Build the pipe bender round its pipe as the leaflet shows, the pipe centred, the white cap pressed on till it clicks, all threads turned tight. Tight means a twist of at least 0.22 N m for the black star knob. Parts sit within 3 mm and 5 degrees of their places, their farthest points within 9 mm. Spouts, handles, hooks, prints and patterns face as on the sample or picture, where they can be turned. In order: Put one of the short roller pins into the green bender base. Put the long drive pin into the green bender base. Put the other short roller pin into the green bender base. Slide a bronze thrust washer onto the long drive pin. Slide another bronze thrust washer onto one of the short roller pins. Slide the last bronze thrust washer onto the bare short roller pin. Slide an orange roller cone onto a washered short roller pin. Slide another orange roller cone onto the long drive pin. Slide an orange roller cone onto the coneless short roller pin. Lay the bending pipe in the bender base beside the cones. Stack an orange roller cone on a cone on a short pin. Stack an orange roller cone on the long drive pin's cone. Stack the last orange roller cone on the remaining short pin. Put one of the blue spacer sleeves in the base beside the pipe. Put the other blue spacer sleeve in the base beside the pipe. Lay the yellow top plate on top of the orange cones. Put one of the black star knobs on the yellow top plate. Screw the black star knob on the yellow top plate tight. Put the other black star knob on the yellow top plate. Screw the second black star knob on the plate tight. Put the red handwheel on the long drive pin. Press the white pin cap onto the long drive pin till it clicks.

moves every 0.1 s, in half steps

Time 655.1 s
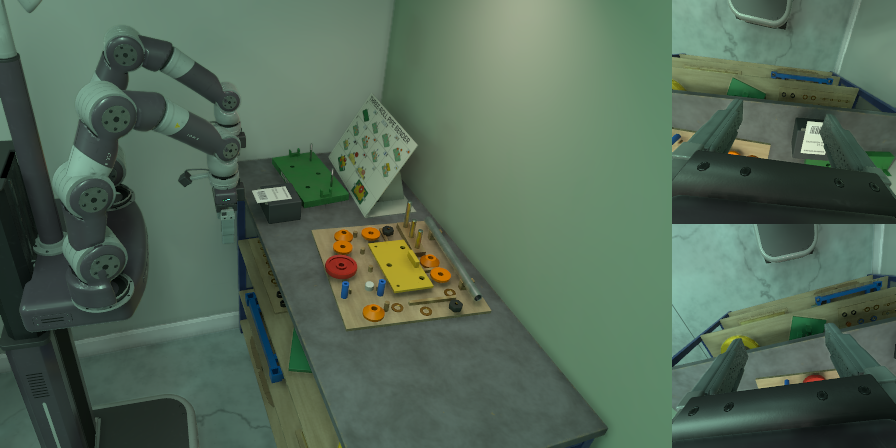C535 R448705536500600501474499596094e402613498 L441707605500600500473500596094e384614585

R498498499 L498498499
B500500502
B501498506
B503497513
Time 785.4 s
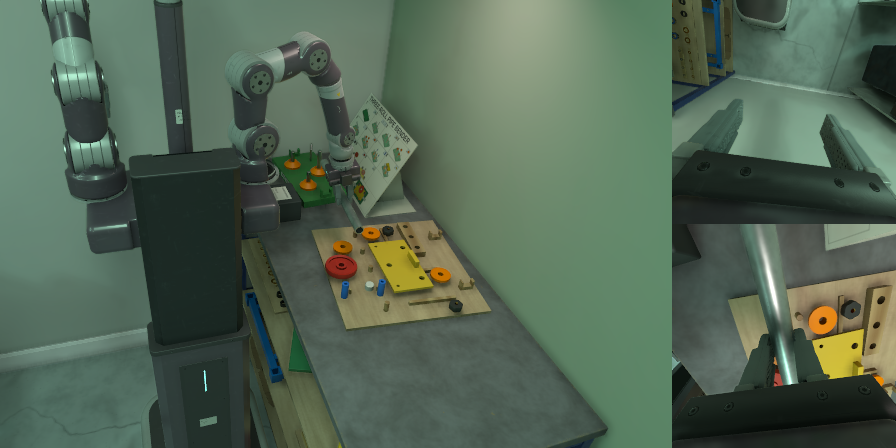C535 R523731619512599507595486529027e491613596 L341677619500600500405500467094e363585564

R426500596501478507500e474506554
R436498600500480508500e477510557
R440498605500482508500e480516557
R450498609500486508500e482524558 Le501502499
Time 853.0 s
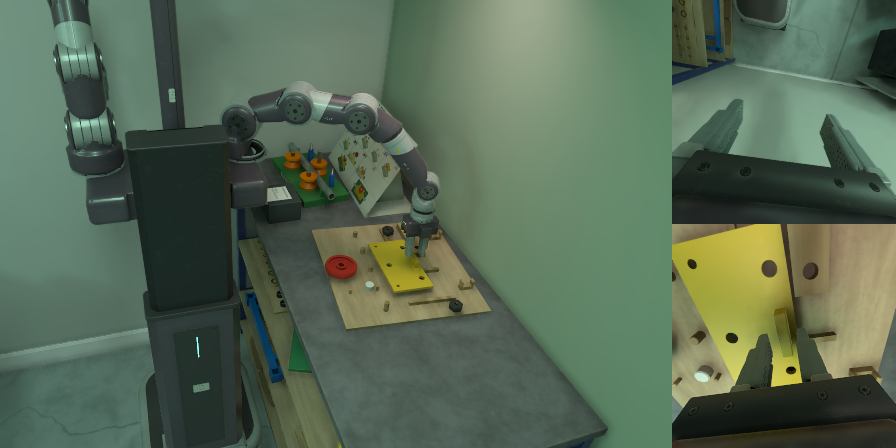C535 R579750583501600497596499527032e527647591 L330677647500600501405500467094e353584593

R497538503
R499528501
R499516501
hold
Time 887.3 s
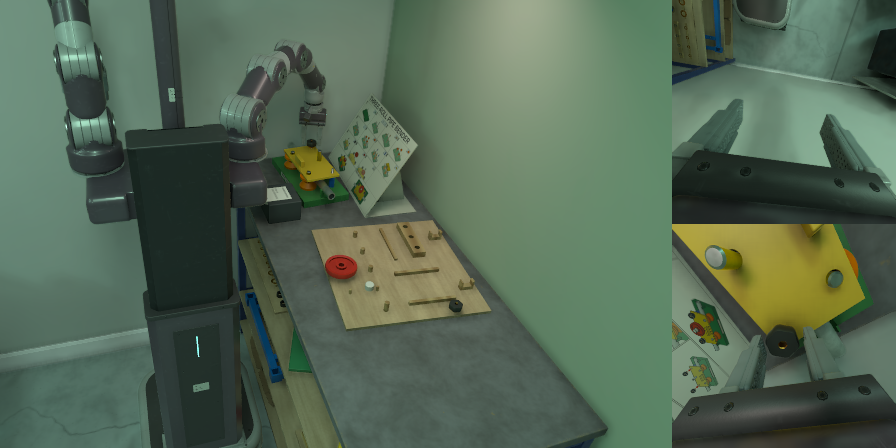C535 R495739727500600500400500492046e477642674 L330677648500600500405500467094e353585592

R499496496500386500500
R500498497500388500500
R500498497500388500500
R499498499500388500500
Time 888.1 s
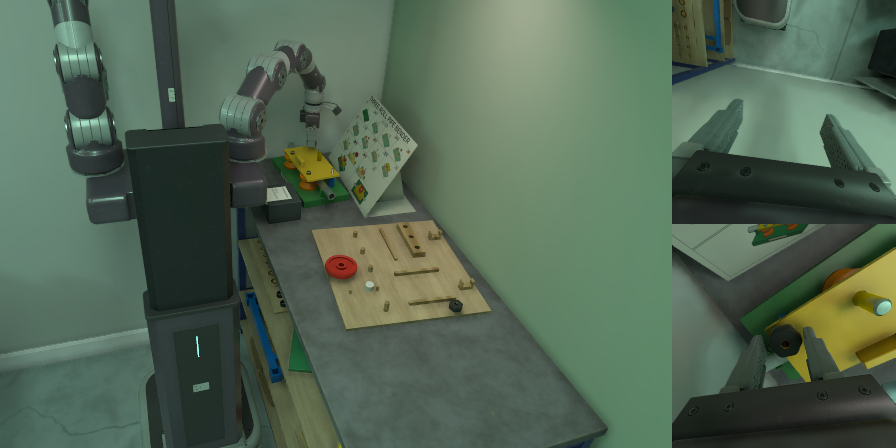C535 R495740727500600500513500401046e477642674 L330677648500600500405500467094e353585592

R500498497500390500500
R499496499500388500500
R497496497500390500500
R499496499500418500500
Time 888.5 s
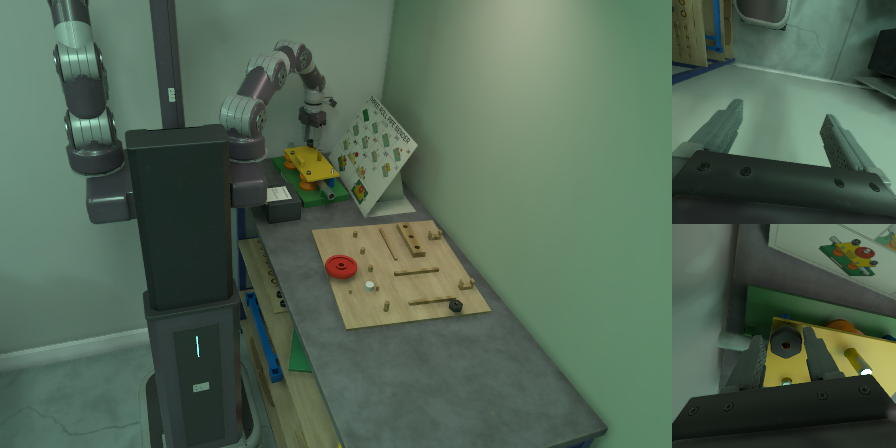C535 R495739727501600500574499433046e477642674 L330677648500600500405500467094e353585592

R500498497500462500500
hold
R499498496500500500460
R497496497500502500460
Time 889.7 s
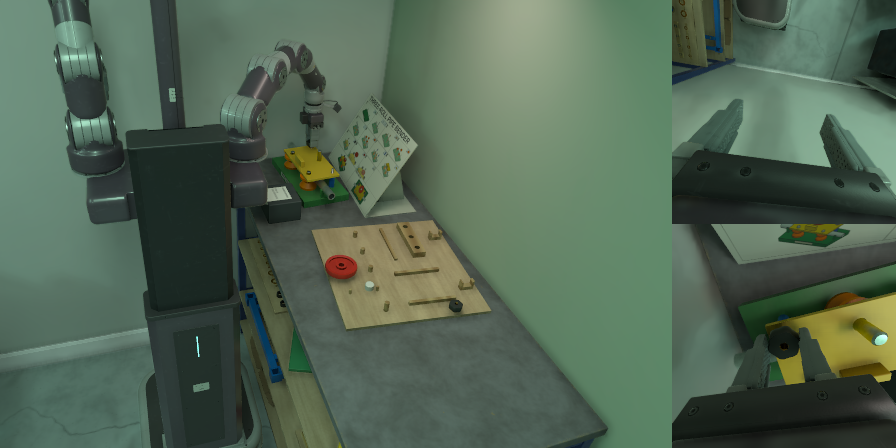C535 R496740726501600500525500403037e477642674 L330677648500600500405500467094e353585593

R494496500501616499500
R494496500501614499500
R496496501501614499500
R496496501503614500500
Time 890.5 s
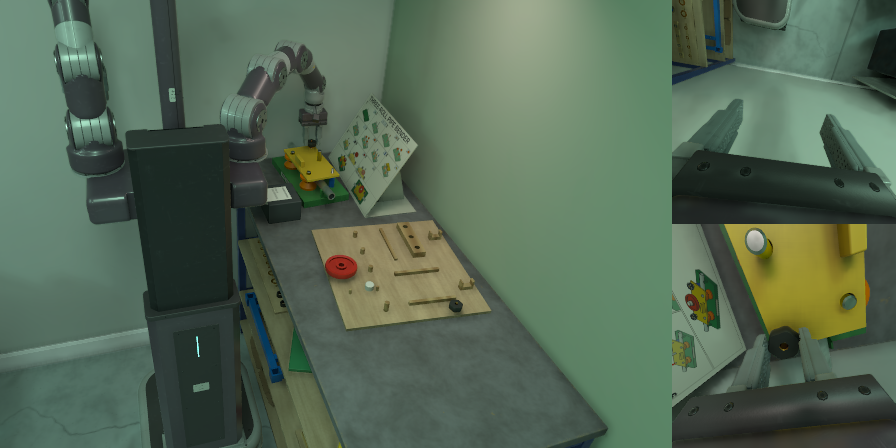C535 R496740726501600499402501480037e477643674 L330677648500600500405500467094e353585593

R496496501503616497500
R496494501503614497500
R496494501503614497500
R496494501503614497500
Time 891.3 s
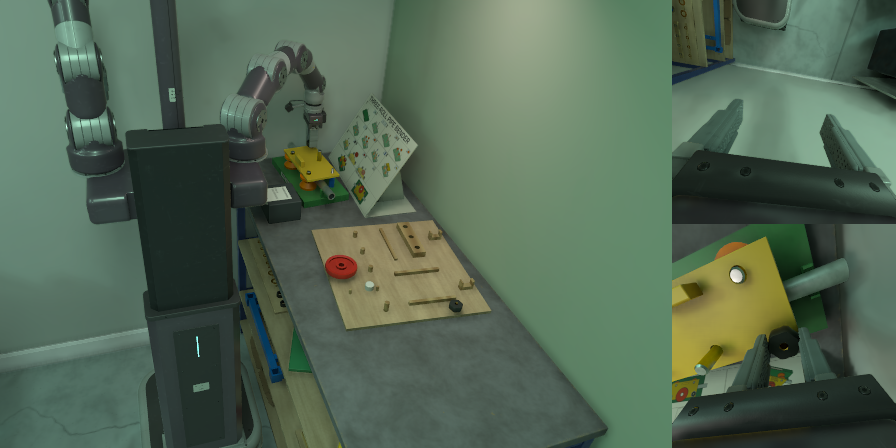C535 R496740726500600500485500599036e477643673 L330677648500600500405500467094e353585593

R497494500501616499500
R497494500501614499500
R497494500501612499500
R496494501501584499500
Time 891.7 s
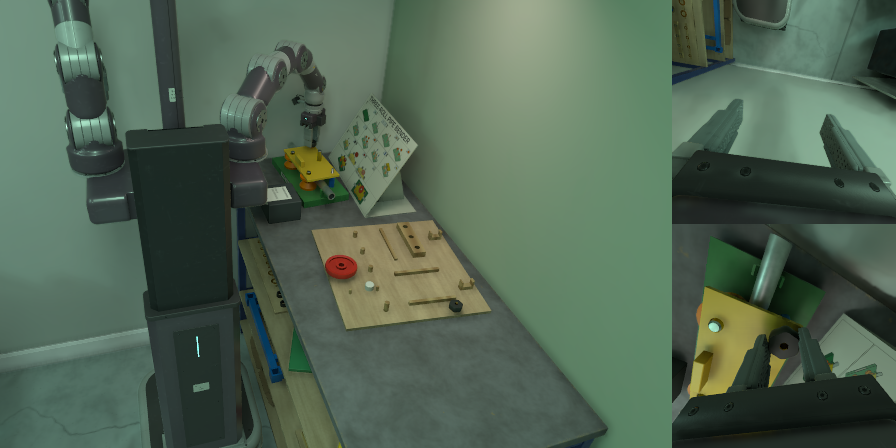C535 R496740726500600500552500586036e477643673 L330677648500600500405500467094e353585593

R497494500501540499500
hold
hold
R497494500501502499510
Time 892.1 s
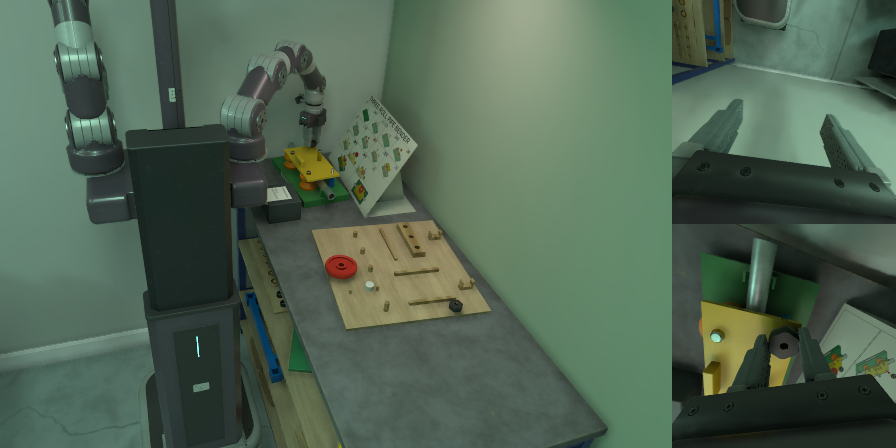C535 R496740726500600500566500575037e477643673 L330677648500600500405500467094e353585593

hold
R496496499501500499500
R497498497500468500500
R500498497499424501500
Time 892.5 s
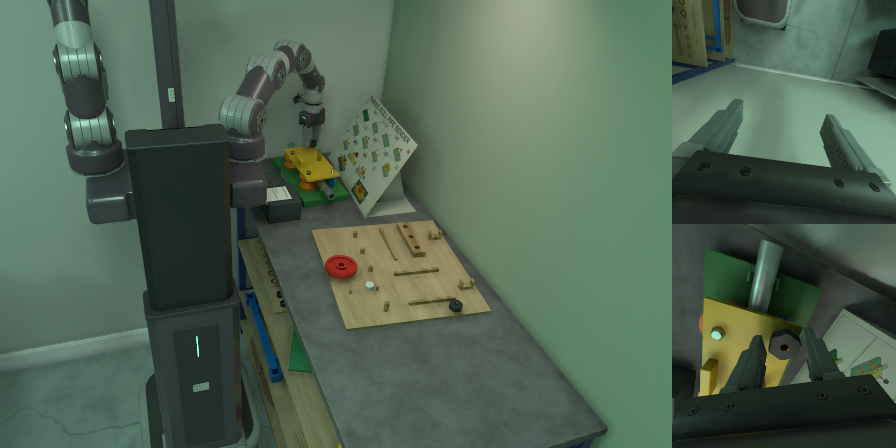C535 R495739727501600500554499584046e476642674 L330677648500600500405500467094e353585592

R500498497499394501500
R500498497500388500500
R500496497500388500500
R499496496499388501500
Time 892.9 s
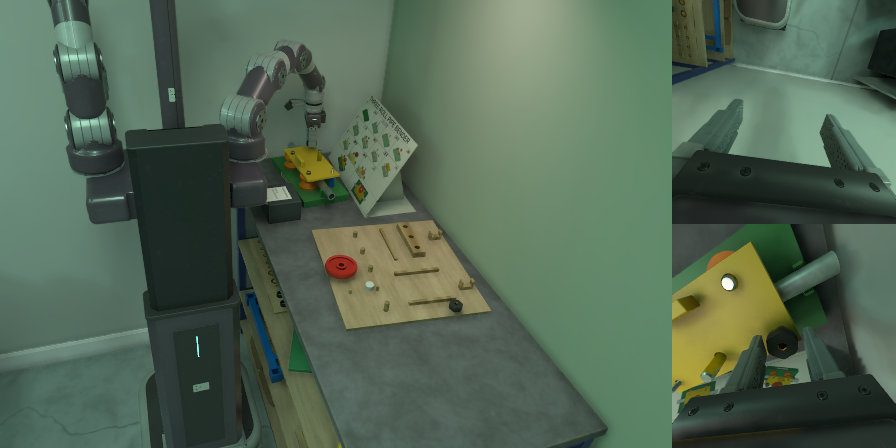C535 R496740727501600500487500599046e477642673 L330677648500600500405500467094e353585592

R497496497499388501500
R499498499500386500500
R499498499500388500500
R499498496499388501500
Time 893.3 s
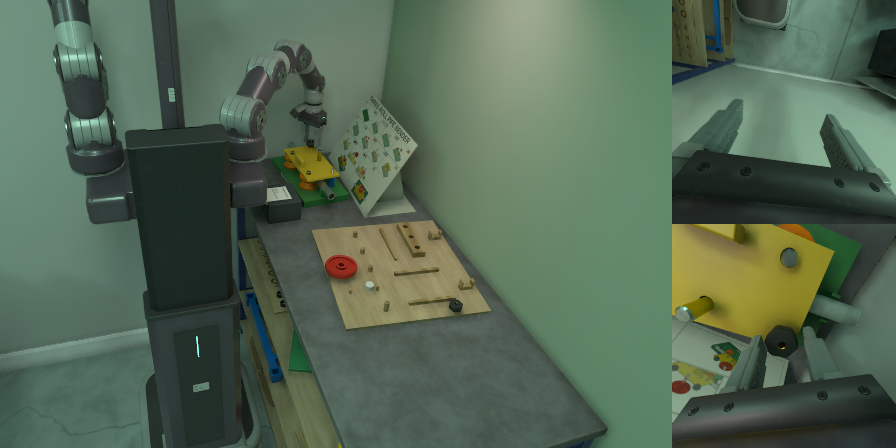C535 R495740727501600500414501551046e477642673 L330677648500600500405500467094e353585592

R499498496499386501500
R500496497500386500500
R499496499500388500500
R499496499500388500500
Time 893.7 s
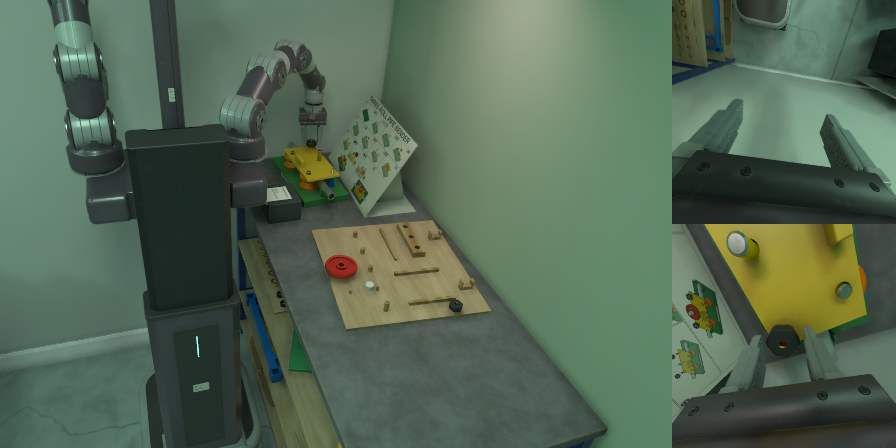C535 R495739727501600500402501482046e477642673 L330677648500600500405500467094e353585592

R499498496499386501500
R499498496499388501500
R500498497500388500500
R499498499500388500500
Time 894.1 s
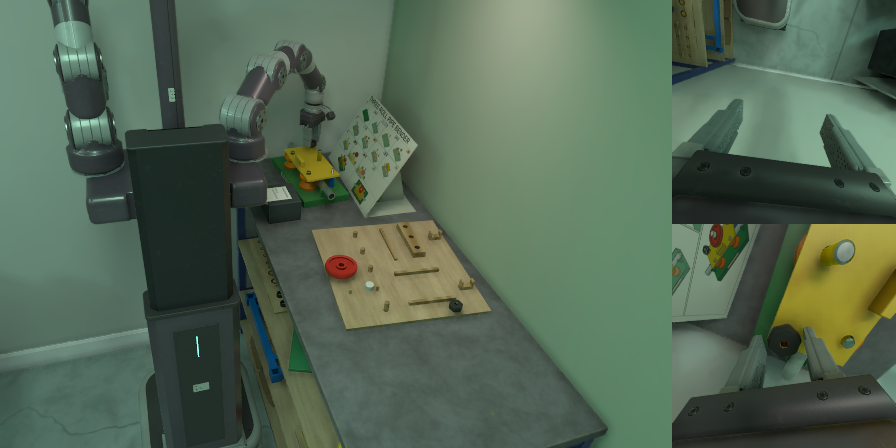C535 R496740727500600500445500416046e477642673 L330677648500600500405500467094e353585592

R499496499500386500500
R497496497500386500500
R500496497500388500500
R499498496500388500500
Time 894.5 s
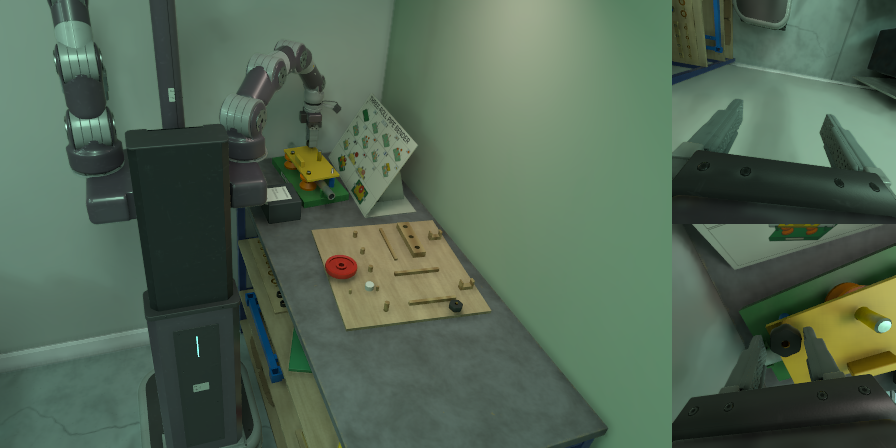C535 R495739727501600500533500406046e477642673 L330677648500600500405500467094e353585592

R500498497500388500500
R499498499499390501500
R499498499499420501500
R499498496500462500500
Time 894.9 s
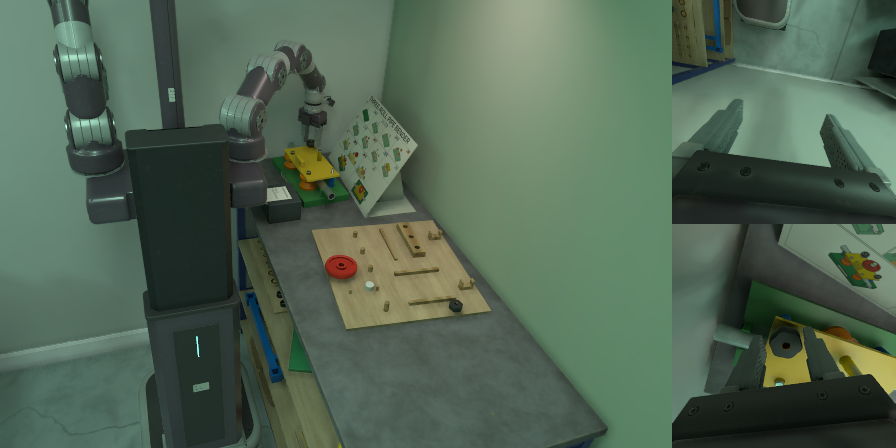C535 R495740727501600500584499445046e477643674 L330677648500600500405500467094e353585592

hold
R499496499500500500460
R499496499500502500460
R497496500501502499490
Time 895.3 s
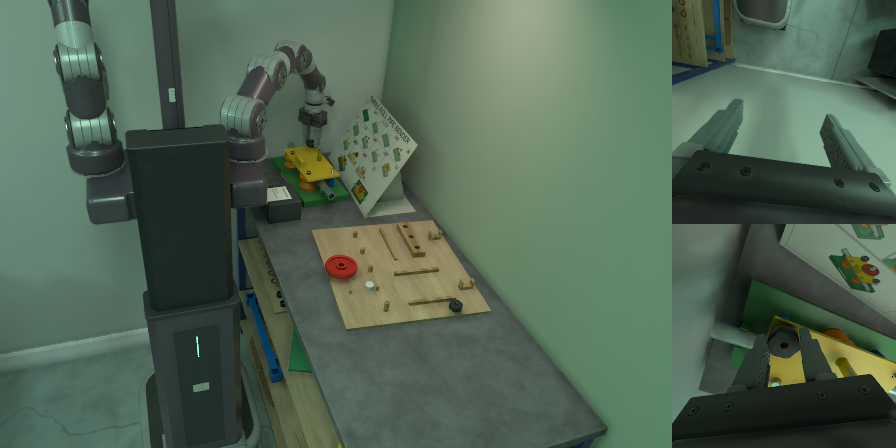C535 R496740727501600500584499446037e477643674 L331677648500600500405500467094e353585592

R497496500501500499490
R497496500500502500490
R497496500500532500500
R497496500501576499500
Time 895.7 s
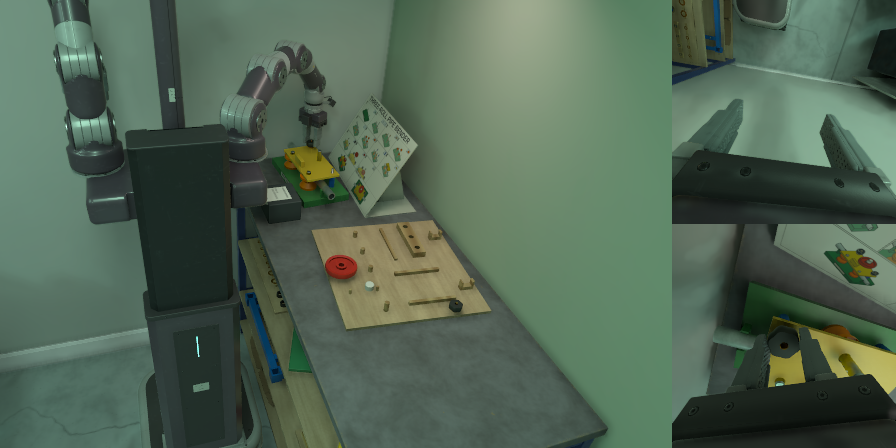C535 R496740727501600500580499440037e477643674 L330677648500600500405500467094e353585593

R497496500501606499500
R497496500501614499500
R497496500501614499500
R496496501503616497500
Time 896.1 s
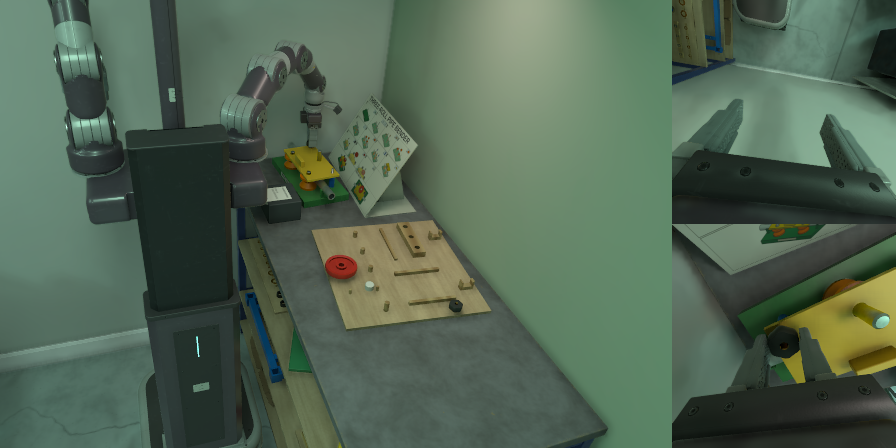C535 R496740726500600500516499401037e477643673 L330677648500600500405500467094e353585593

R496496501503616497500
R496496501501614499500
R496496501503614500500
R496496501503616500500
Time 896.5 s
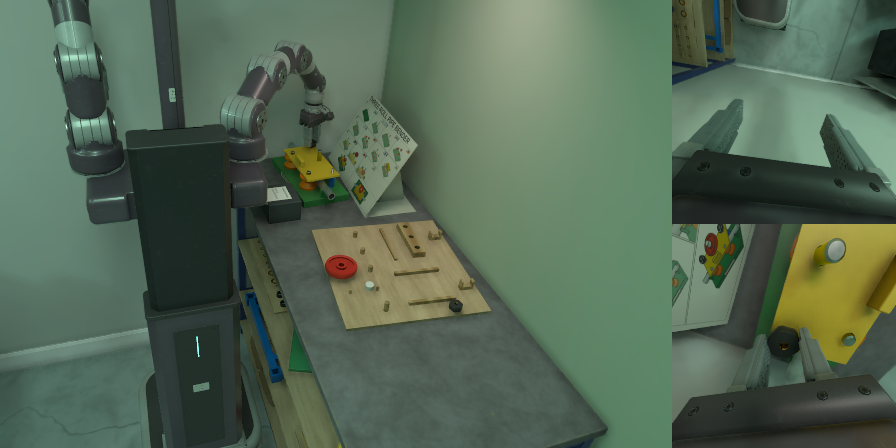C535 R496740726501600499432500427037e477643674 L330677648500600500405500467094e353585593

R496496501504614499500
R496496501503614497500
R496496501503614497500
R496496501503616497500
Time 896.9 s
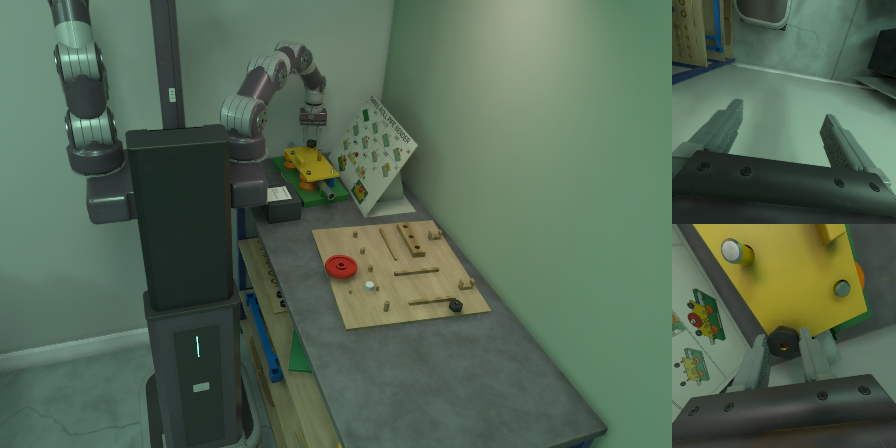C535 R496740726500600499400500499037e477643674 L330677648500600500405500467094e353585593

R496496501503614497500
R496496501503614497500
R496496501503616497500
R496496501503616497500
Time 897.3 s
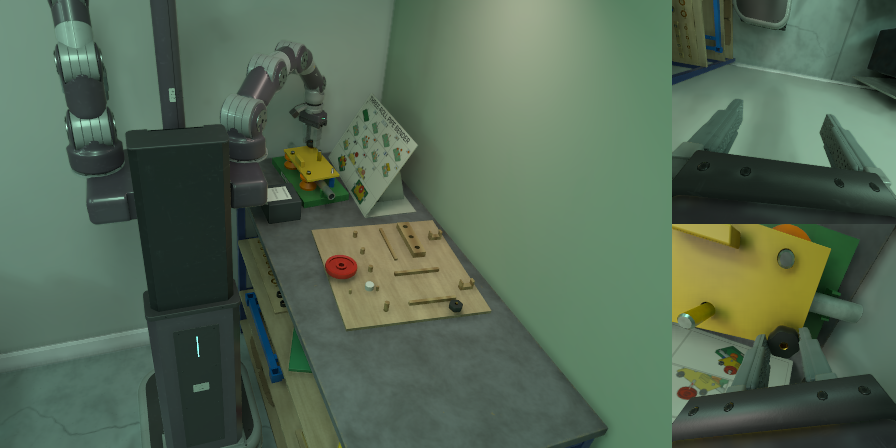C535 R496740726500600500423500564037e477643673 L330677648500600500405500467094e353585593

R497496500501616499500
R497494500501614499500
R497494500501614499500
R497494500501614499500
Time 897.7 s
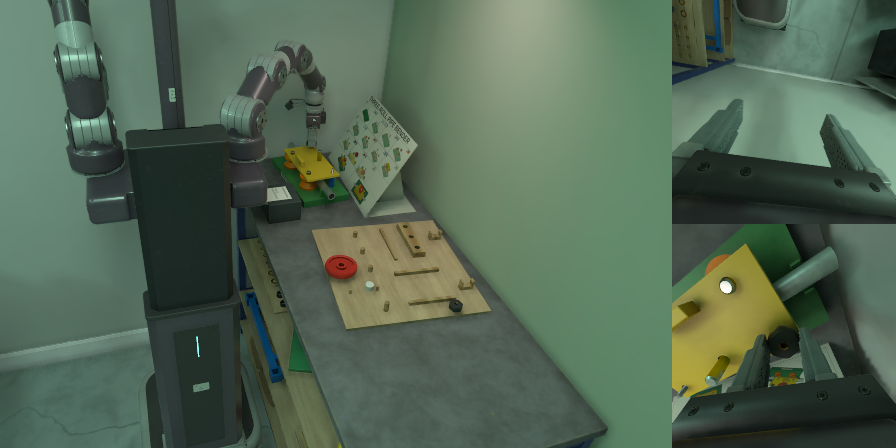C535 R496740726500600500503500600037e477643673 L330677648500600500405500467094e353585593

R497494500501616499500
R497494500501614499500
R497494500501582499500
R497494500501540499500
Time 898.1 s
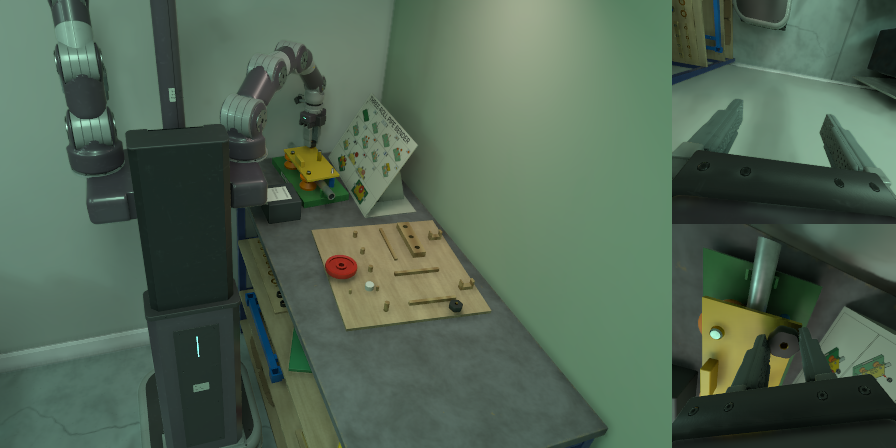C535 R496740726500600500562500579037e477643673 L330677648500600500405500467094e353585592

hold
hold
R497494500501500499510
R497494500501500499509
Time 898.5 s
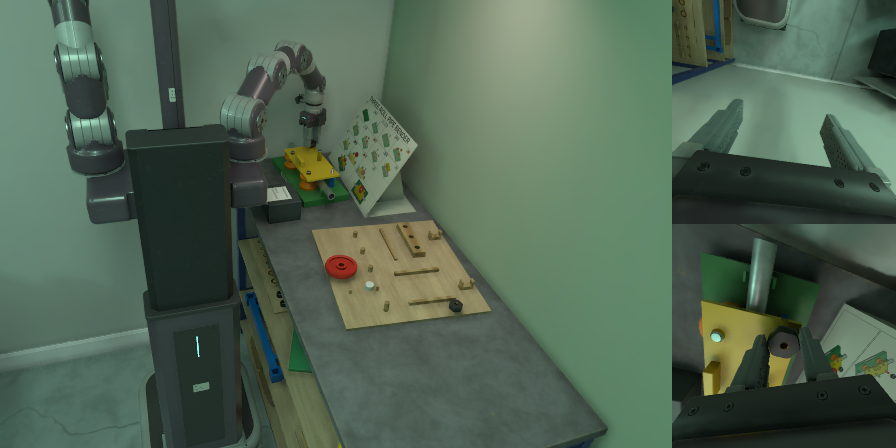C535 R496740727501600500565500576047e477643673 L330677648500600500405500467094e353585592

hold
hold
hold
R500498497500468500500
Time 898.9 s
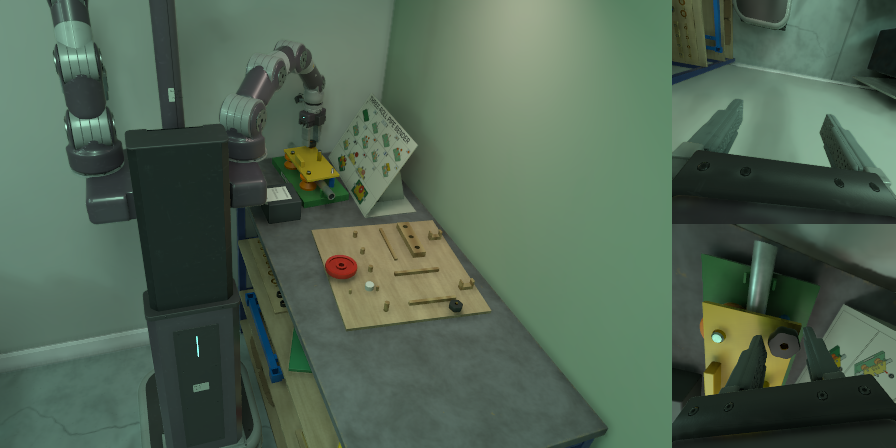C535 R495739727501600500564499577046e477642673 L330677648500600500405500467094e353585592

R499498499500424500500
R499498499499396501500
R497496497499390501500
R499496496500386500500
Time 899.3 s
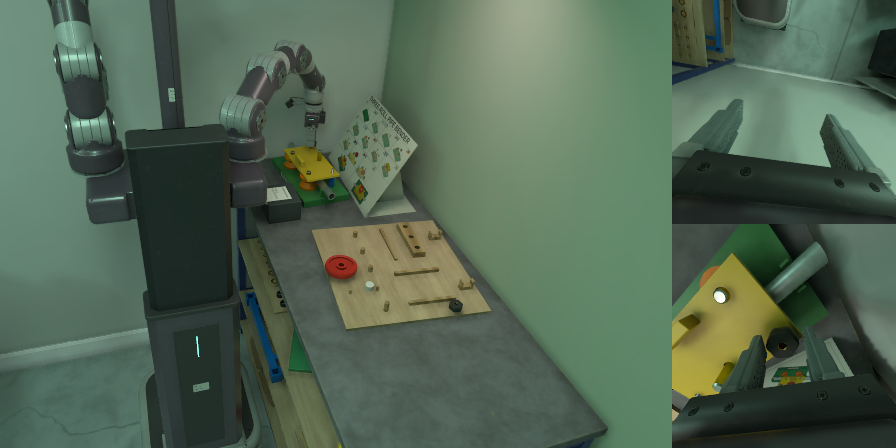C535 R495739727501600500497500600046e477643673 L330677648500600500405500467094e353585592

R499498496500386500500
R500498497499386501500
R499496499499386501500
R499496499499388501500
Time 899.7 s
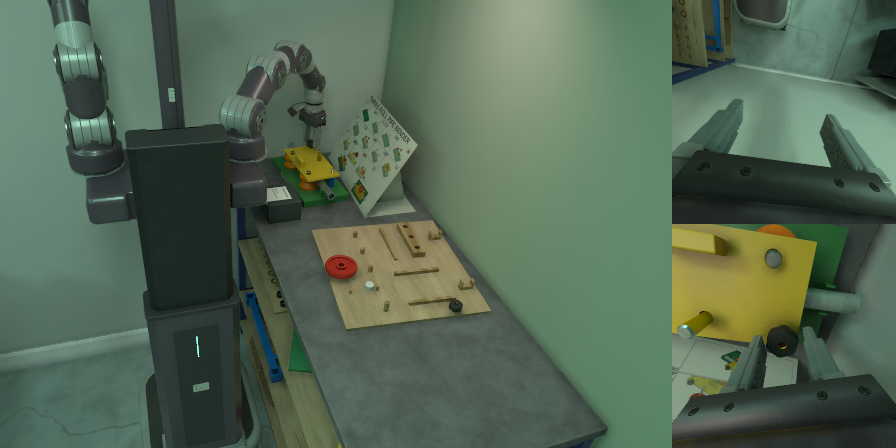C535 R495739727501600500425500566046e477643673 L330677648500600500405500467094e353585592

R500498497500388500500
R500498497500388500500
R499498496500388500500
R497496497499386501500
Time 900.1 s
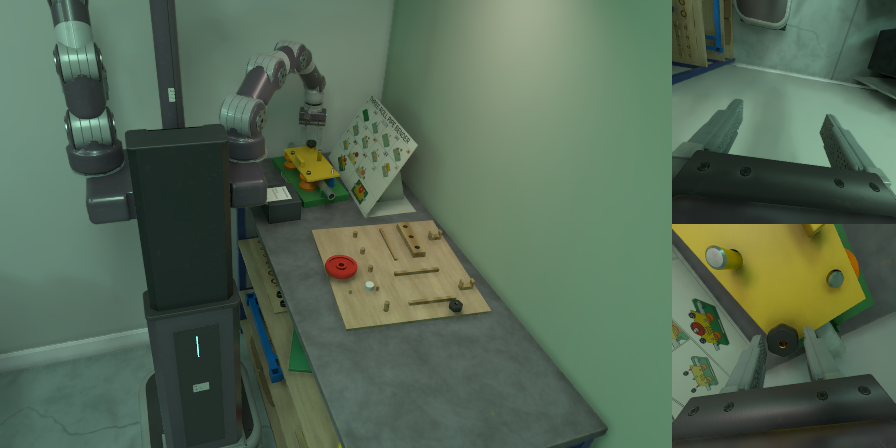C535 R496740727501600500400501502046e477642673 L330677648500600500405500467094e353585592

R497498497499386501500
R499498499500388500500
R500498497500388500500
R500496497500388500500
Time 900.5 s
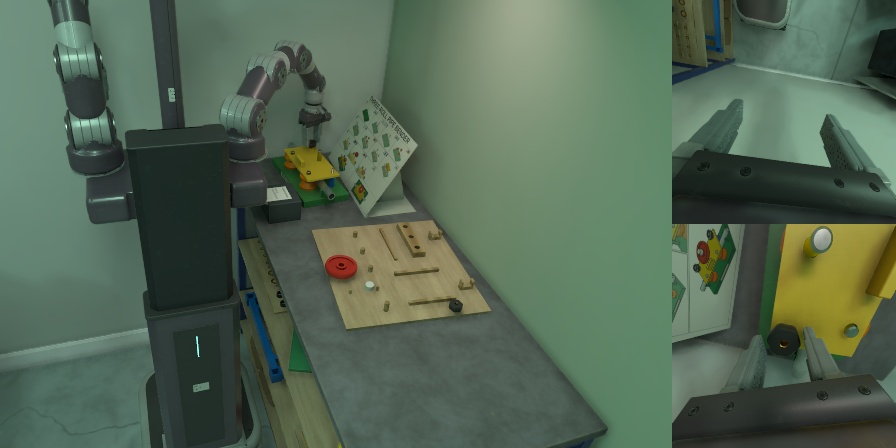C535 R496740727501600500438501422046e477643673 L330677648500600500405500467094e353585592

R500496497500388500500
R497498497500386500500
R497498497500386500500
R499496499499388501500
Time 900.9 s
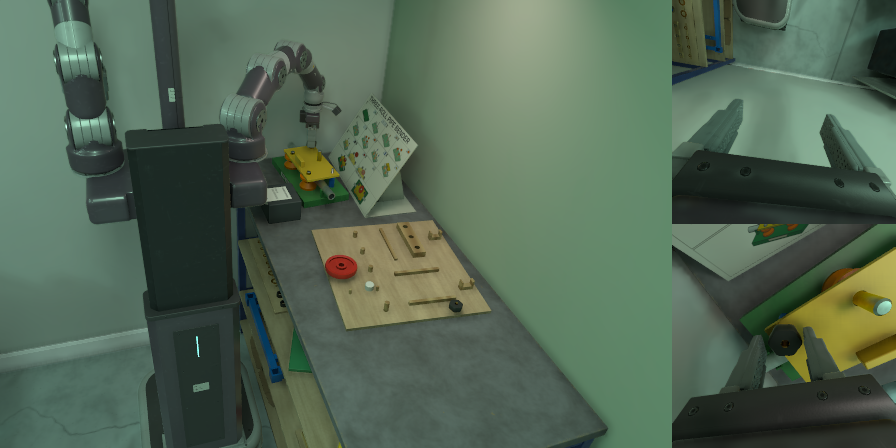C535 R495740727501600500514500401046e477642673 L330677648500600500405500467094e353585592

R500496497499388501500
R500498497500388500500
R499498496500388500500
R497498497500418500500
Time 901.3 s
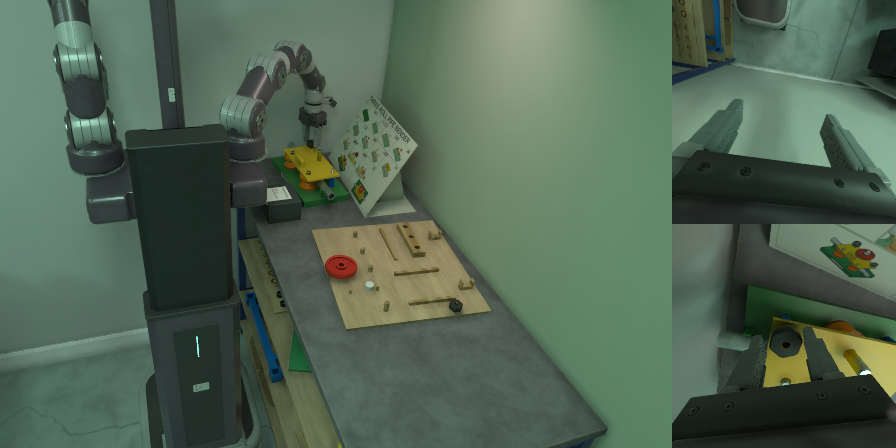C535 R496740727501600500575499434046e477643673 L330677648500600500405500467094e353585592

R497496497500462500500
hold
R500498497500500500460
R500498497500502500460
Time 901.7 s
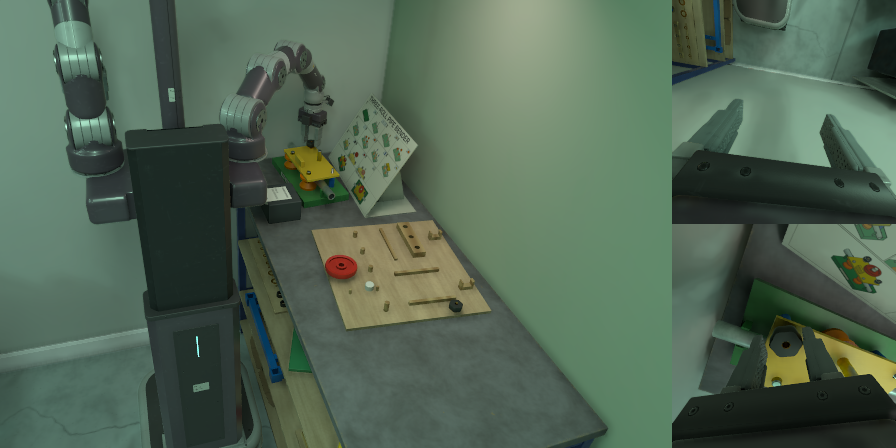C535 R496740727501600500585499447037e477643673 L330677648500600500405500467094e353585592

R500498497500502500460
R497498500500502500490
R496498499500502500490
R496498499503532500490
R496498499501576499500
